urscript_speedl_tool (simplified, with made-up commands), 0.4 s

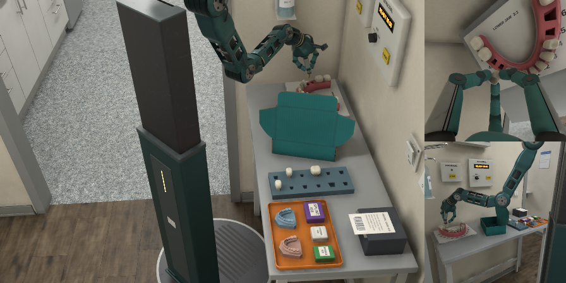R 328 1012 1673, 26 96 14, -83 30 -47, 16, tips 0 -17 151, 14 8 152, -14 8 152. Base. Camera 1135, -5 63 77, 100 7 0

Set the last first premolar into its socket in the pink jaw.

speedl(in_tool([0.001, 0.015, 0.060, 0.00, 0.00, 0.00]), a=5)
rq_move(252)
set_thumb([0.000, 0.000, 0.000])
set_index([0.000, 0.000, 0.000])
set_middle([0.000, 0.000, 0.000])
set_base([0.000, 0.000, 0.000])
